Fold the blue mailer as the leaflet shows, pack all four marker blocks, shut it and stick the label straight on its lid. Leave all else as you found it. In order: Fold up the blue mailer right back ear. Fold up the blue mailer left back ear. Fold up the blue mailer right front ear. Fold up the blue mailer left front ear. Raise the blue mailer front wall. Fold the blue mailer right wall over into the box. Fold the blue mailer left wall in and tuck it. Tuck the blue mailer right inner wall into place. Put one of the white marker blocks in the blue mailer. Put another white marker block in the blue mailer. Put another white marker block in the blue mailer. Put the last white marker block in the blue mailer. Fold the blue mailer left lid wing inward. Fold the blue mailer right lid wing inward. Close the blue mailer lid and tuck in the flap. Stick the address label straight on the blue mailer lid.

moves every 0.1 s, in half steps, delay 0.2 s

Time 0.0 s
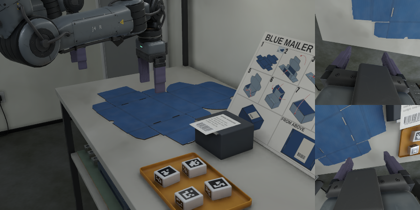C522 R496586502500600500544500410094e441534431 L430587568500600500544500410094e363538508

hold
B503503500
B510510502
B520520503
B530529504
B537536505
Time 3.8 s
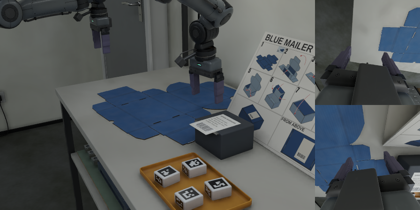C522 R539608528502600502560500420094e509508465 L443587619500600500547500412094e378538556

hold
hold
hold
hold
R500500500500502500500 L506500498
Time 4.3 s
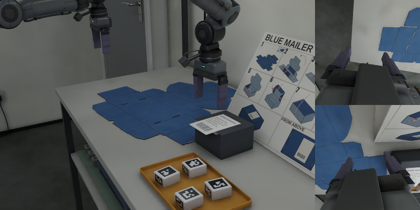C522 R540608525500600500559500419094e509507465 L443587619500600500547500412094e378538556

L522500498501500498500
R500500500500500500500 L546498495504500493500
L571496487505500490500
L596494480504500486500
L616490470506502484500e541502527
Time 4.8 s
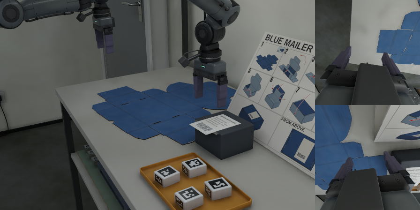C522 R539608525500600500558500419094e509507465 L450587618503600502547500412094e380538560

L632486459506502479500
L640484446504500478500
R500500500 L642484431501500477500
L638484417501502477500e554494549
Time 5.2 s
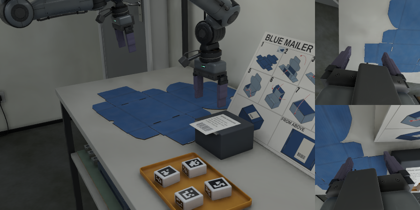C522 R540608525500600500558500419094e509507465 L477584610517598506547498412094e389539567

L625488407500504477500e556490556
L605496404496504480500e555486553
L586508402492502486500e554482549
L562518407491502490500e552478549
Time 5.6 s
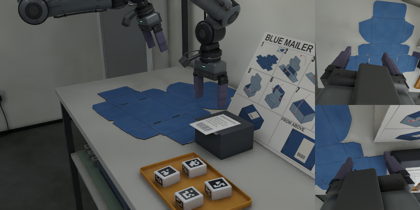C522 R540608525500600500558500419094e509507465 L505582591532594506544491411094e401537579

L539530422492500494500e546476551
L518542441492498500500e544474550
L498550459493496506500e541472546
L486552479495494510500e536472544
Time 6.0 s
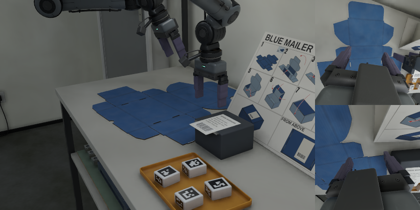C522 R540608525500600500558500419094e509507465 L517587573538593502544484412094e412531590

L477552499495490512500e530472539
L472548512497490511500e525474536
L472542519499490511500e522476531
L474534524501490510500e518480524
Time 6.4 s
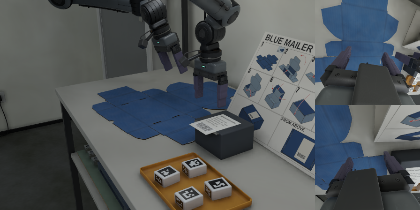C522 R540608525500600500558500419094e509507465 L514598569531595501550485415094e419525599

L480526523500492508500e513484517
L484518517502494506500e509490510
L492508509501496504500e506496505
L497502503
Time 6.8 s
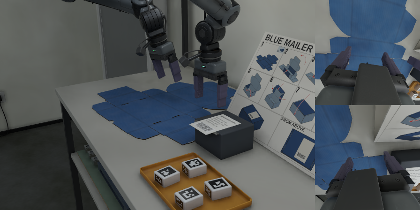C522 R540608525500600500558500419094e509507465 L509605574524597503557489419094e422522603

hold
hold
hold
R500508500500500500460 L500508500500500500460
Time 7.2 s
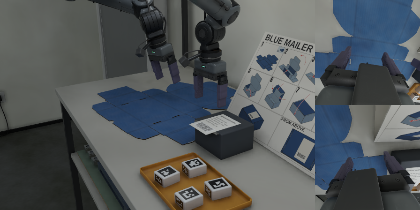C522 R540608525500600500558500419094e509507465 L508606575523597504558490419094e422521604

R500518500500500500460 L500518500500500500460
R500522500500500500460 L500522500500500500460
R499520498 L500520500
R500520500500500500460 L501518498500502500460
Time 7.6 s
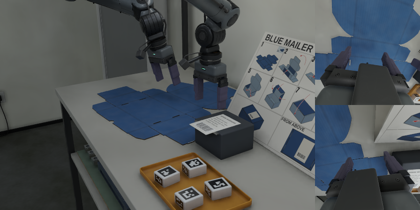C522 R540611525500600500558500419086e509508467 L508609575523597504558490419089e423522603

R501520502500500500460 L499520498500502500460
R500520500500500500460 L500520500499500498460
R502520499500500500460 L500522500500500500460
R500520500500500500460 L499520498500500500468
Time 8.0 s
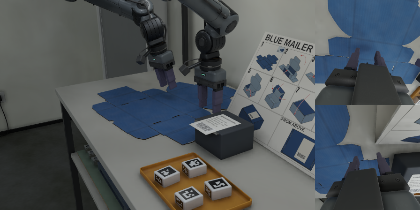C522 R540616525500600500558500419054e507509469 L508614575523597504558489419032e423522602

R500518500500500500460 L502518499
R500520500 L499520502
R500520500 L498522501
R500520500 L499520498
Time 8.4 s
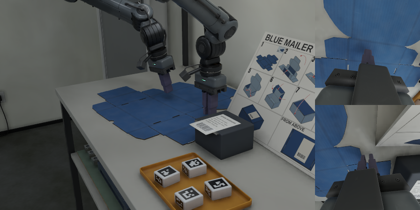C522 R540620525500600500558500419000e506510472 L508618575523597504558490419000e424522600

R499520498 L499518498
R500520500 L500518500
R500518500 L501518502
R500514500 L501512502
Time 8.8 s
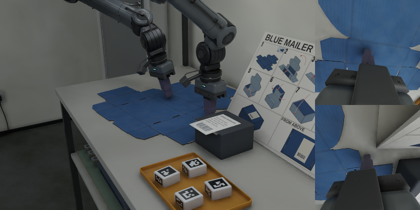C522 R540624524500600500558500419000e504511476 L508622575523597504558489419000e425523598

hold
hold
R498508501
R497504503 L499512502
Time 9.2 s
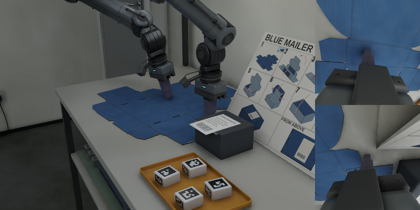C522 R540624524500600500558500419000e504511476 L508623575522597503558490419000e425522597

R492504509
R487504514
R485504521 L499512502
R482502522502500501500
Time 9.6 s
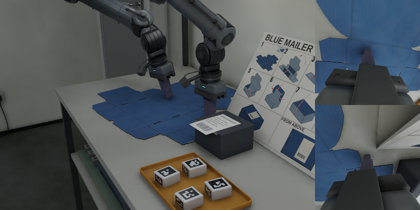C522 R540624525500600499558499418000e504511476 L508623575522597503558490419000e425523598

R485494519506500505500
R490484509508500506500
R491478511511500507500
R489476512511500509500
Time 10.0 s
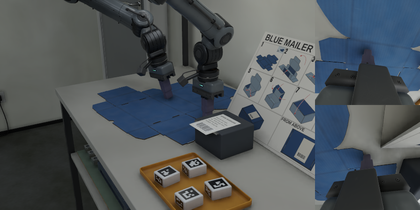C522 R538623527499600501558502418000e504511475 L508623575522597503558490419000e425523598

R488474516514498511500
R483472522518498511500
R481474527521500515500
R476478530521500515500
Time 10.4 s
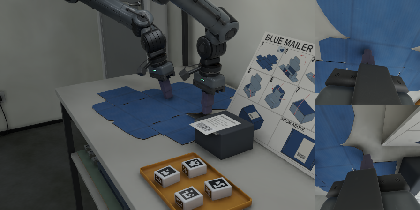C522 R537617528493599510557512419000e506511469 L508623575522597504558490419000e425523598

R473484535517500509500
R470492540513500502500
R473492537512504490500e492510467
R475488536515506481500
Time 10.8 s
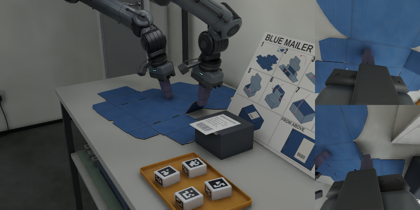C522 R532613535487597522556525421000e505512465 L508623575523597503558489419000e425523598

R470494538517508478500
R466502541517508478500
R468514539515506481500
R473526535513504486500 L497508503
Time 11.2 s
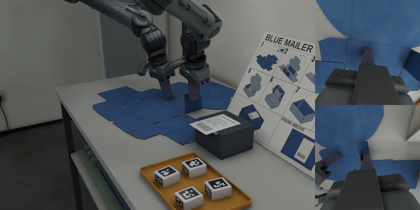C522 R526612544503594533556525421000e501516456 L508623575523597503558489419000e425523598

R479536529506502492500 L486484515501500502500
R484542523 L472460531500500506500e478494540
R490536515 L457466552499500511500
R497522505 L446488566498502515500
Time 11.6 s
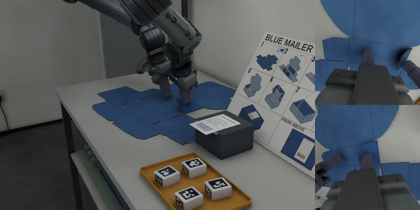C522 R521620550511592538556526421000e496520458 L505619578520598503558491419000e422522602

R499514498 L437504569497502518500
L435506571497500518500
L436506573497500520500
L441508569497500518500
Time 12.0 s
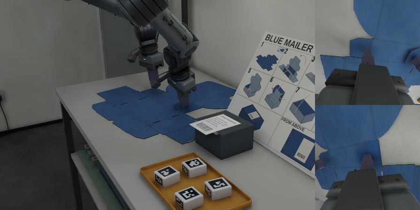C522 R521621551510592538556526422000e496521460 L492618593509600501558496419000e416521610

L464516542
L487524514499500504500
L499528498
L501526498
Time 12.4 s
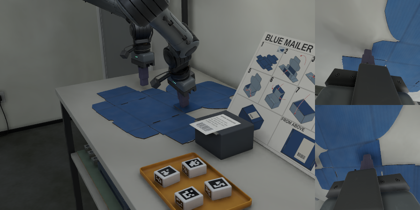C522 R521621551510592538556526421000e496521460 L484621603500600500558500419000e415520612

L501516496e511498495
L507504489
L512504484
R499512496 L515504479
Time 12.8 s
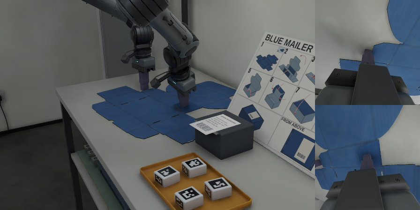C522 R521621551510592538556526421000e496521460 L484624602499600500558501419000e418520611

L513496480494502495500
L511486482491502492500
L511478482489500493500
L509474483487500491500
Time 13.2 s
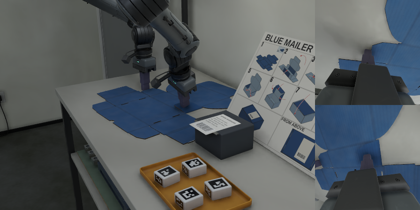C522 R522621551511592538556526421000e496521460 L485623601501600499558499418000e417520611

L513472480484500488500
L515472475481502487500
L520474469481502485500
L523476464481500485500
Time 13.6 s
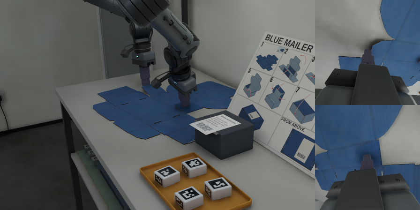C522 R522621551511592537556525421000e496521460 L486617599507599490558488419000e412520614

L526484461485500486500
L527492457492500486500
L522490462504498484500
L525488464513494480500
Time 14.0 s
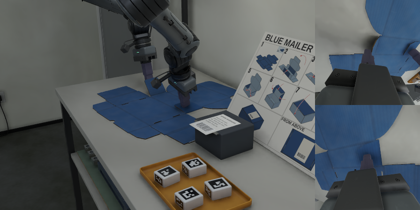C522 R522621551511592538556526421000e496521460 L491613592517597481556475421000e409521615

L527494459516492477500
L529502456516492477500
L527514459513494481500
L524526462510496485500e508510479
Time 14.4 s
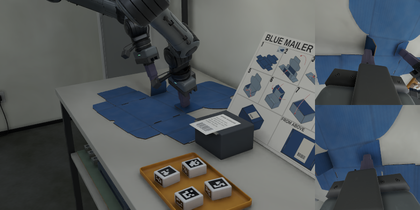C522 R522621551511592538556526421000e496521460 L497612584533594493556474421000e404524612

L519536472e518508478
L514540477501498498500e524508474
L509534487
L501524496
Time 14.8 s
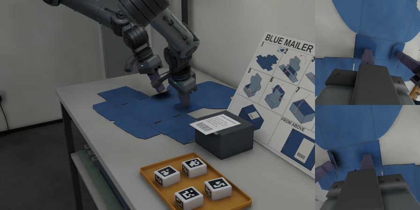C522 R522621551511592538556526421000e496521460 L502619577539592498556474421000e407526607

hold
R494512500500500500500 L496516501
hold
hold
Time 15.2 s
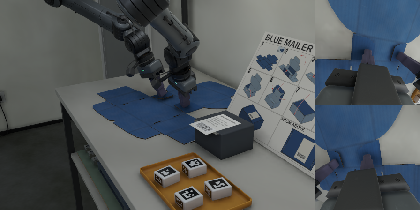C522 R522621551511592538556526421000e496521460 L503621576539592497556474421000e408527606

R487468483494500502500 L486478494502500501500
R477426463488500501500e522480448 L470446484506500505500
R469420432477498499500 L446450466510500512500
R460438406468496499500 L425478451511500517500
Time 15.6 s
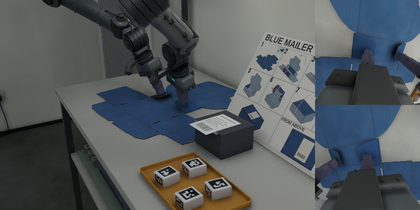C522 R519613547511594534556523420000e498519454 L499615575538593499556476421000e405527608

R451454389466496499500 L412496443511500517500e473512485
R451466385467498501500 L413502440509502516500e475512485
R458486385474498505500 L425510437503502512500e476512482
R459508383483498511500 L433518428500500506500e478510483
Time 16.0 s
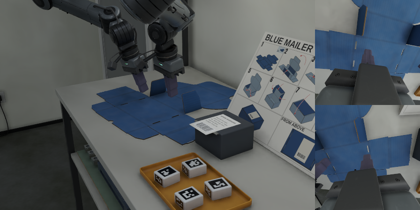C522 R508602525510599511558503419000e499516443 L482612563526596506558490419000e398529605

R458524379487500512500 L433524422497500503500e483508486
R463536390489500512500 L441524426494500502500e486506489
R475568428494500508500 L465516458
R488596466497500505500 L490506488
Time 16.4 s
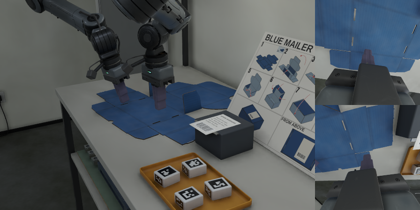C522 R500607500502600501558500419000e496513428 L467617547523597505558490419000e394531602

R495584489 L501514504
R498554501 L501526504
R497526505 L502530499
R493508511 L499528498
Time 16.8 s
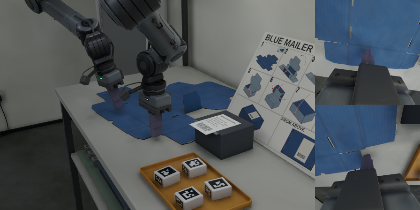C522 R498624496500600500558500419000e491517429 L466620546523597504558490419000e395531601

R489504514e503504512 L498516501
R486502517 L498512501
R488494516506500505500
R491484511508500506500
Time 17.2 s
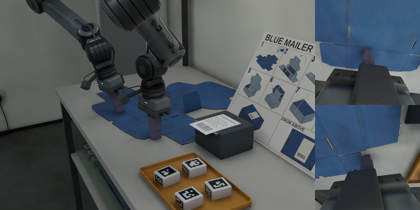C522 R497624497500600499558499419000e492517431 L466623545523597504558490419000e396532601

R493476511511500507500
R491474513511500509500
R488474516514500511500
R483472522518500511500
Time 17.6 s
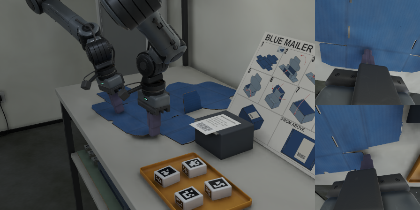C522 R496620498496600505558506419000e492516428 L466623545523597504558490419000e396532600

R481472527520500513500
R476476532520500513500
R473484535517500509500
R472490540513500502500
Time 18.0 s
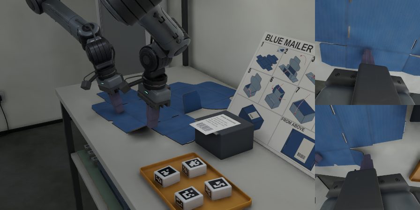C522 R494614501488598516557520420000e492513423 L466623545522597504558490419000e395532601

R473488535514504492500
R471486538516506483500
R468494539517508478500
R469504543518508476500
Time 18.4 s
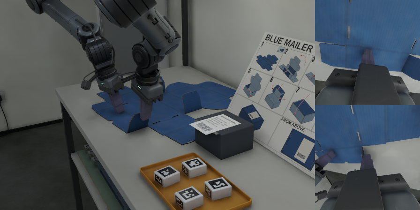C522 R488612509494596527557526422000e489514421 L466623545523597504558490419000e396532600

R470514538515506479500e473518500
R473524535511506486500 L497508503
R477534530506504492500 L486484515499500502500
R482540522 L471460529498500507500
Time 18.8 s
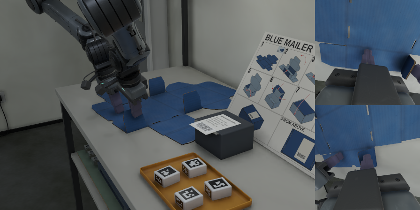C522 R482615518509593537556526421000e482518421 L466623545523597504558490419000e396532601

R489536514 L456466550499500511500e448492522
R497524505 L445490566498502515500e447490520
R502512499 L440504572497502518500e449492517
R502512499500500500500 L436506573497500518500e454492514
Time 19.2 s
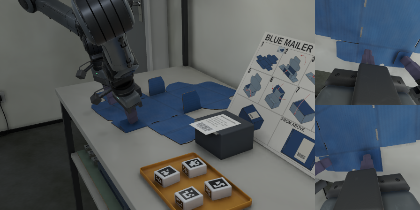C522 R479621521511592538556526421000e480522425 L457617555515599502558493419000e385530605

L436506573497500518500e460490514
L441508568499500517500e469488515
L464516542499500511500e486494508
L487524512
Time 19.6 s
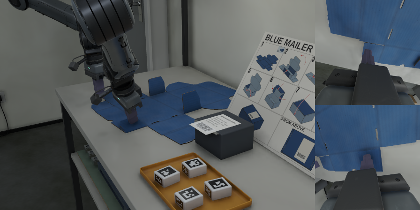C522 R479621521510592538556526422000e480522425 L443618571502600500559499419000e376528609

L498528501
L502526499
L507514494
L509504489
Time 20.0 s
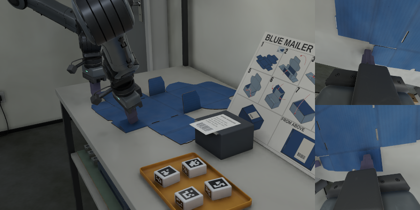C522 R479621521510592538556526422000e480522425 L442624572500600500559500419000e376528609

L512504484
L517504478
L512496484495500497500
L512486484491500492500
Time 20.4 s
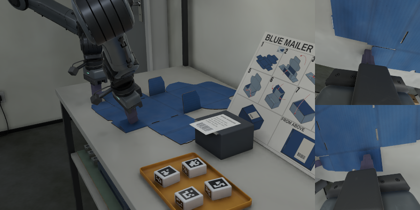C522 R479621521510592538556526422000e480522424 L443624571499600501559501419000e377529607

R500512500 L512476484489502491500
L511472482487502491500
L513472480484500488500
L516472477481498487500
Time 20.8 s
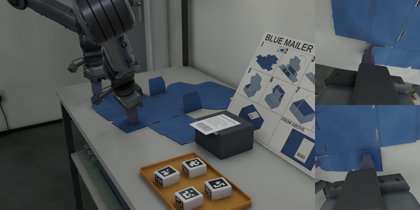C522 R480621521511592538556526421000e480522424 L443620571503600496558495419000e375528609

L521474471479500485500
L525476465478500483500
L528482460485500486500
L531490457492498488500e501504496
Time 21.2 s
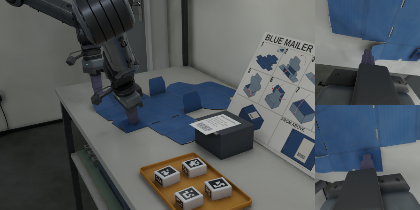C522 R480621521511592537556525421000e480522424 L445614568512598484557480420000e370525612

L526490461504496484500e494502495
L527486463512494478500
L527494457516492477500
L527504459516492477500
